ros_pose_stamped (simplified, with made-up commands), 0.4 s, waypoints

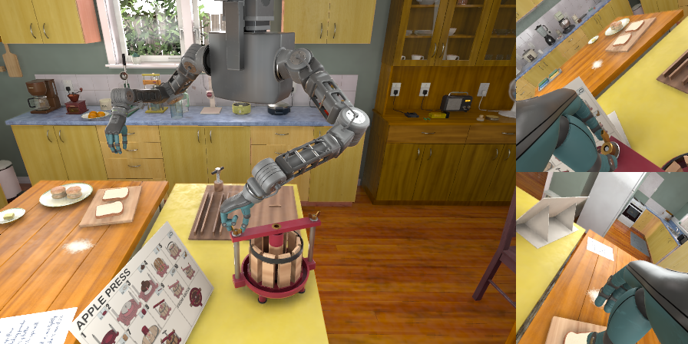R 391 -398 1202, 1 1 -100, 94 34 1, 36, tips 15 22 124, 24 72 126, 6 72 125, -10 40 66. L 537 256 1116, 0 1 -100, -28 96 1, 13, tips 17 -27 125, 15 -68 126, 6 -43 75, -10 -40 66. Base. Camera 1208 697 1692, -79 -43 -44, -48 88 0
right_pose: {position: {x: 0.3909, y: -0.3980, z: 1.2016}, orientation: {x: 0.575, y: 0.818, z: 0.007, w: 0.001}}
right_gripper: {position: 0.0355}
right_thumb: {thumb_x: 0.0146, thumb_y: 0.0218, thumb_z: 0.1242}
right_index: {index_x: 0.0235, index_y: 0.0723, index_z: 0.1256}
right_middle: {middle_x: 0.0060, middle_y: 0.0722, middle_z: 0.1250}
right_ring: {ring_x: -0.0099, ring_y: 0.0405, ring_z: 0.0657}
left_pose: {position: {x: 0.5372, y: 0.2556, z: 1.1156}, orientation: {x: -0.142, y: 0.990, z: 0.005, w: 0.002}}
left_gripper: {position: 0.0133}
left_thumb: {thumb_x: 0.0170, thumb_y: -0.0272, thumb_z: 0.1251}
left_index: {index_x: 0.0148, index_y: -0.0676, index_z: 0.1256}
left_middle: {middle_x: 0.0062, middle_y: -0.0435, middle_z: 0.0746}
left_ring: {ring_x: -0.0099, ring_y: -0.0400, ring_z: 0.0661}
base: {forward: 0.0000, left: 0.0000, turn_left: 0.000}

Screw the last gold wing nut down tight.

right_pose: {position: {x: 0.3911, y: -0.3981, z: 1.2013}, orientation: {x: 0.575, y: 0.818, z: 0.007, w: 0.000}}
right_gripper: {position: 0.0359}
right_thumb: {thumb_x: 0.0146, thumb_y: 0.0215, thumb_z: 0.1244}
right_index: {index_x: 0.0235, index_y: 0.0726, index_z: 0.1258}
right_middle: {middle_x: 0.0060, middle_y: 0.0724, middle_z: 0.1251}
right_ring: {ring_x: -0.0099, ring_y: 0.0406, ring_z: 0.0653}
left_pose: {position: {x: 0.5372, y: 0.2551, z: 1.1155}, orientation: {x: 0.142, y: 0.990, z: 0.004, w: 0.001}}
left_gripper: {position: 0.0116}
left_thumb: {thumb_x: 0.0120, thumb_y: -0.0279, thumb_z: 0.1243}
left_index: {index_x: 0.0146, index_y: -0.0645, index_z: 0.1255}
left_middle: {middle_x: 0.0060, middle_y: -0.0439, middle_z: 0.0742}
left_ring: {ring_x: -0.0099, ring_y: -0.0400, ring_z: 0.0667}
